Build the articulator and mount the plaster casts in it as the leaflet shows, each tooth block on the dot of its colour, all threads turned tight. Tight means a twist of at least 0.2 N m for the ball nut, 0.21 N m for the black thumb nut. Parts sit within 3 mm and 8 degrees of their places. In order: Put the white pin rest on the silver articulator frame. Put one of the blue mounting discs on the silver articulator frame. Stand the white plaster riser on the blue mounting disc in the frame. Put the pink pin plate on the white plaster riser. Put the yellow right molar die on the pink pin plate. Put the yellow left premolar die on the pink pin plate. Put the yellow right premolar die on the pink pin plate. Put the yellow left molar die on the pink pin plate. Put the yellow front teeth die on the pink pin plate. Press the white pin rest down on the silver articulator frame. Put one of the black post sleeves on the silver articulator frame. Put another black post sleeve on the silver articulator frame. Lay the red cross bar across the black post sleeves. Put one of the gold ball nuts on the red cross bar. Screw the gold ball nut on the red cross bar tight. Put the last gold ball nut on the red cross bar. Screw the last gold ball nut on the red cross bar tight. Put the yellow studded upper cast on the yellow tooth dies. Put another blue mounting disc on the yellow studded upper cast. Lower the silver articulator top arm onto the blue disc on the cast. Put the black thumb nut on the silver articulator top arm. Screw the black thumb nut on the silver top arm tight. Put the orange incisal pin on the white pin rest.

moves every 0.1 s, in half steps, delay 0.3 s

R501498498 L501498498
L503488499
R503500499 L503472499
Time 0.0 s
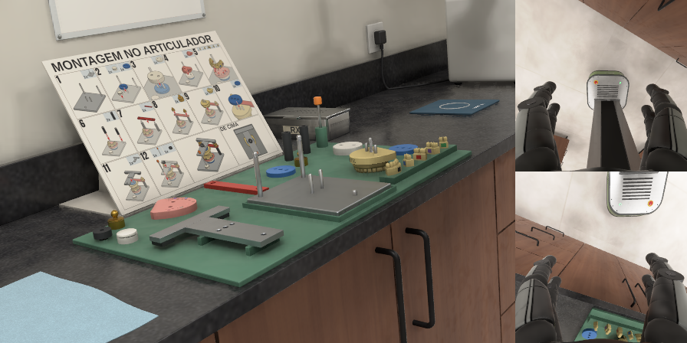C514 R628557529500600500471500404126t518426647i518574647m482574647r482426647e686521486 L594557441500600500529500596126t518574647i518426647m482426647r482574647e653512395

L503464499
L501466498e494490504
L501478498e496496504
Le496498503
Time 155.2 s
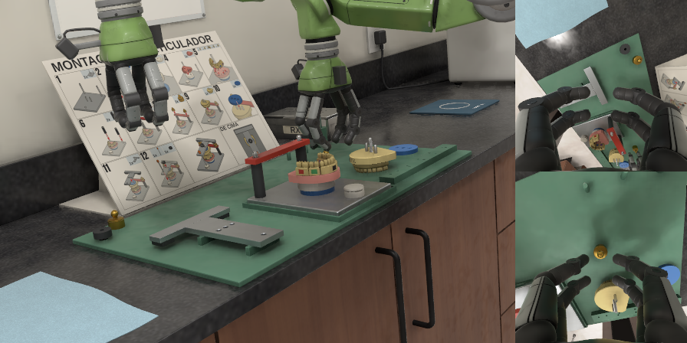C514 R524565553500600500583500555033t519476647i518525646m482525646r482475646e596507523 L451538478501600500464500593029t518523631i518478630m482478631r482523631e522489451

L498508495499502502500
L503502499
hold
hold
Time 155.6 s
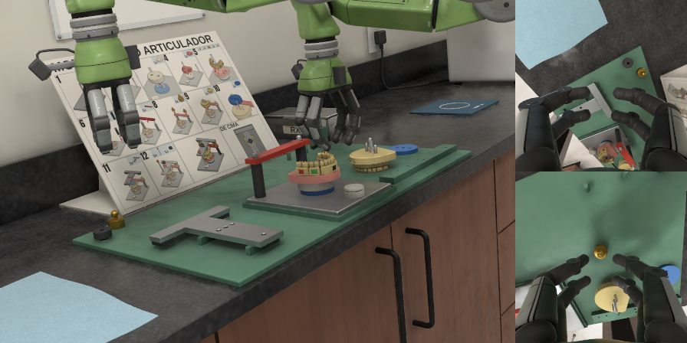C514 R524565553500600500583500555033t519476647i518525646m482525646r482475646e596507523 L446542474501600500468500595029t518523631i518478630m482478631r482523631e519490450

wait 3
L504496502
hold
hold
L504498500
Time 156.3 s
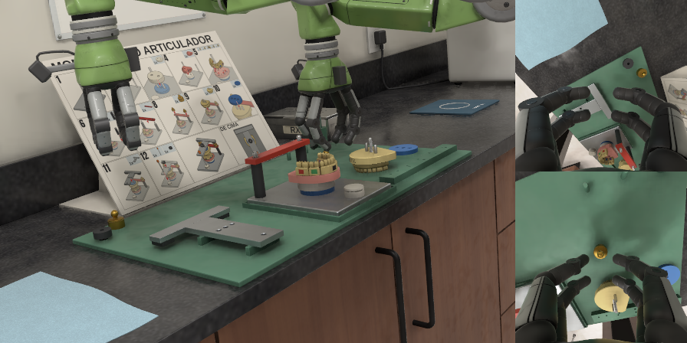C514 R524565553500600500583500555033t519476647i518525646m482525646r482475646e596507523 L446542474500600500468500595029t518523631i518478630m482478631r482523631e519490450

hold
R503506499
R503516499
R502526501
R502528501
R503528499
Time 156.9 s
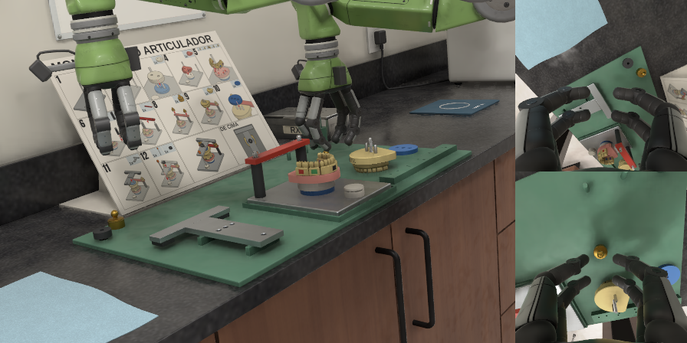C514 R524565553500600500583500555033t519476647i518525646m482525646r482475646e596508523 L446542474500600500468500595029t518523631i518478630m482478631r482523631e519490450

R503522499
R503516499
hold
hold
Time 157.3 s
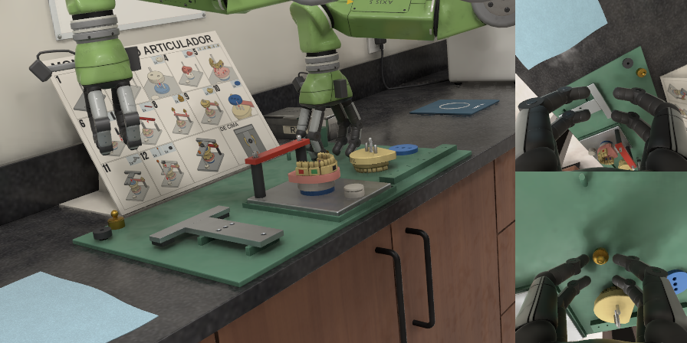C514 R524571553500600500583500555033t519476647i518525646m482525646r482475646e596510523 L446542474500600500468500595029t518523631i518478630m482478631r482523631e519490450

Rt500503500i500498500m500498500r500502500
Rt500505500i500495500m500496500r500504500
hold
Rt500505500i500495500m500496500r500504500
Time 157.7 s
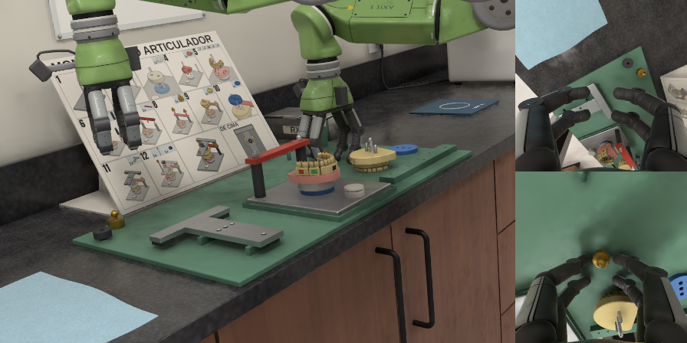C514 R524574553500600500583500555032t519476647i518525646m482525646r482476646e596510523 L446542474500600500468500595029t518523631i518478630m482478631r482523631e519490450

Rt500505500i500495500m500496500r500504500
Rt500505500i500495500m500496500r500504500
Rt499500500i500501500m500496501r500504501
Rt500500499i500500499m500496500r500504500
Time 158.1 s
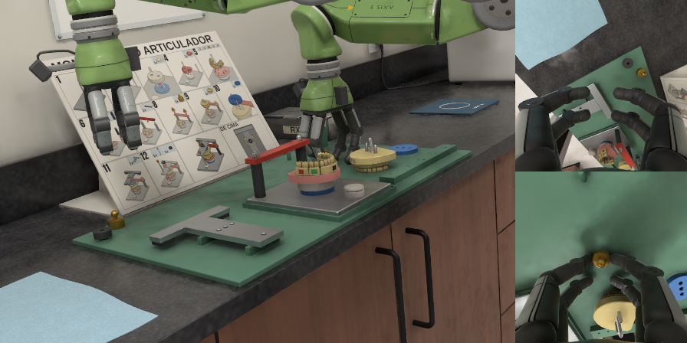C514 R524573553500600500583500555022t519482647i518520647m482520646r482480646e596510523 L446542474500600500468500595029t518523631i518478630m482478631r482523631e519490450

Rm500495500r500504500
Rm500494500r500505500
Rr500505500
Ri500501500m500494500r500505500
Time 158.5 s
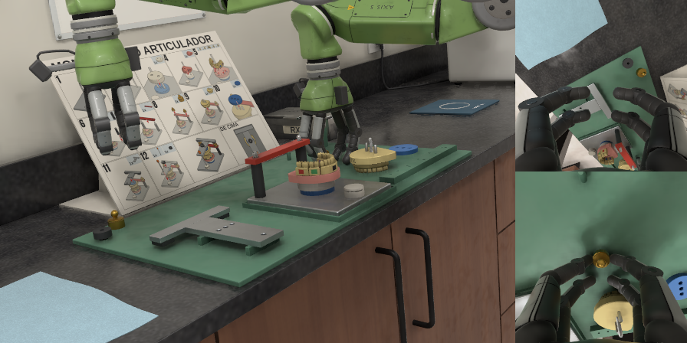C514 R524573553500600500583500555023t519481647i518520646m482516647r482485646e596510523 L446542474500600500468500595029t518523631i518478630m482478631r482523631e519490450

Rm500493499r500505500
R502500501m500493499r500505500
Rm500494499r500505500
Rt500501500i500498500m500498499r500502499
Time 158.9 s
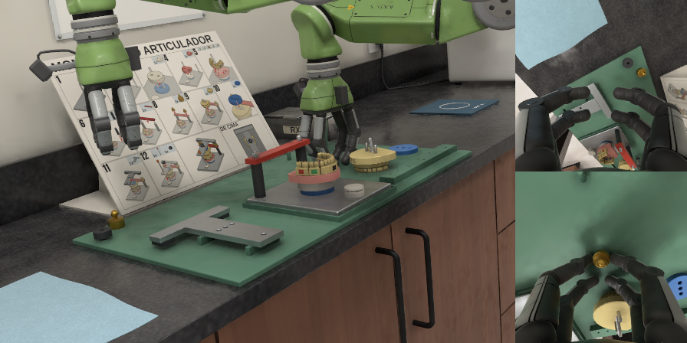C514 R524573553500600500583500555023t519481646i518521646m482511647r482490647e596510523 L446542474500600500468500595029t518523631i518478630m482478631r482523631e519490450

Rt500505499i500492498m500494497r500506497
Rt500508497i500487496m500489494r500511494
Rt500509497i500486495m500488494r500512494
Rt500509497i500487496m500488495
hold
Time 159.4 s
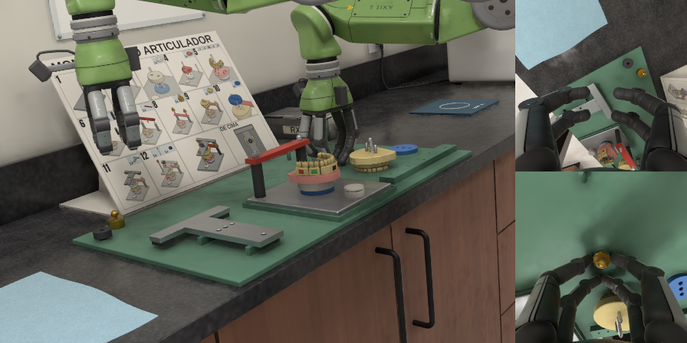C514 R524574553500600500583500555021t519483646i518520646m482506646r482494646e596510523 L446542474500600500468500595029t518523631i518478630m482478631r482523631e519490450

hold
R503484499r500512495
R503468499500498500500
R499456493500490500500
R497452483500482500500
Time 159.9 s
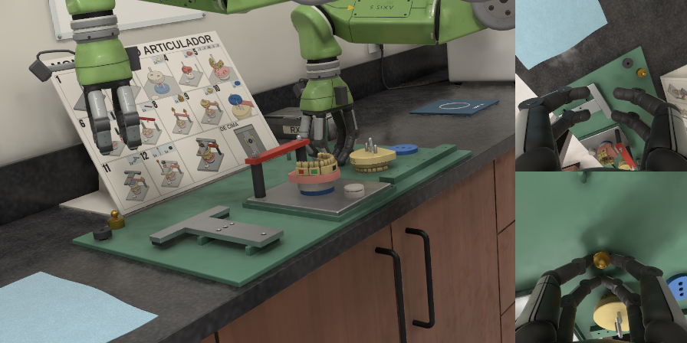C514 R524573553500600500584500555019t519484646i518519646m482505646r482494646e596510523 L446542474500600500468500595029t518523631i518478630m482478631r482523631e519490450

R493448470500468500500
R487444458500454500500
R484440452500446500500
R482438451500442500500
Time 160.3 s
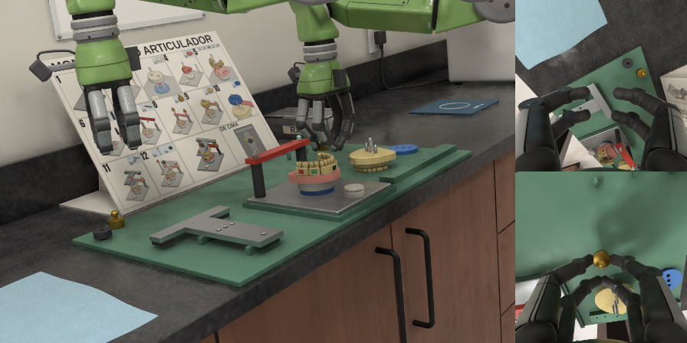C514 R523563549500600500575500566019t519484646i518519646m482506646r482494646e595507522 L446542474500600500468500595029t518523631i518478630m482478631r482523631e519490450

R482440451500442500500
R484446452500444500500
R485466454498450499500
R487490460498454499500
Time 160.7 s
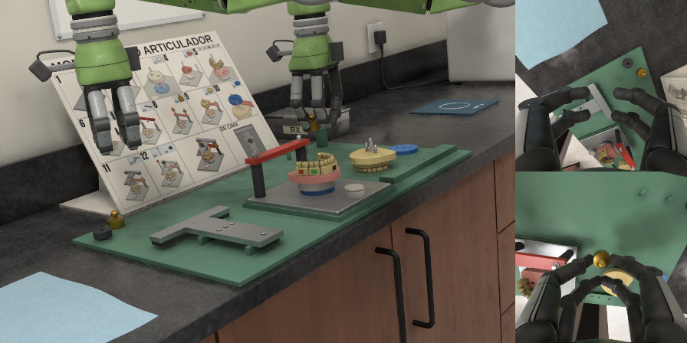C514 R518551539499600501543500590019t519484646i518519646m482506646r482494646e593500518 L446542474500600500468500595029t518523631i518478630m482478631r482523631e519490450

R489506463500460500500
R491512469500464500500
R496512478499474502500
R498508486499484502500
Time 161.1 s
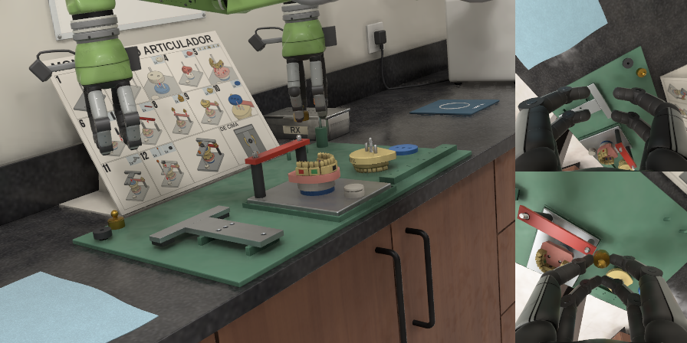C514 R515547530500600500510500600019t519484646i518519646m482506646r482494646e590496514 L446542474500600500468500595029t518523631i518478630m482478631r482523631e519490450

R501504494500492500500
hold
hold
R504496500
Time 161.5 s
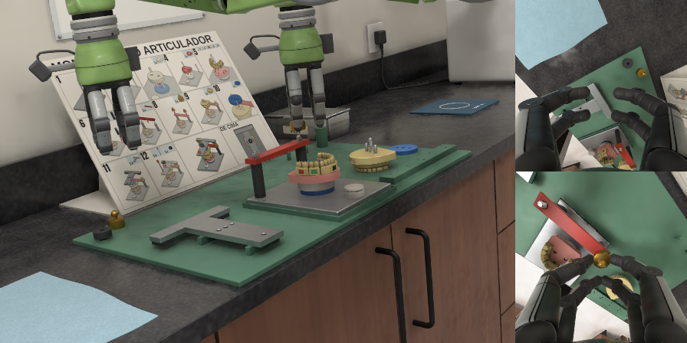C514 R513550527500600500496500600019t519484646i518519646m482506646r482494646e590496513 L446542474500600500468500595029t518523631i518478630m482478631r482523631e519490450

hold
R504498500
hold
hold
hold
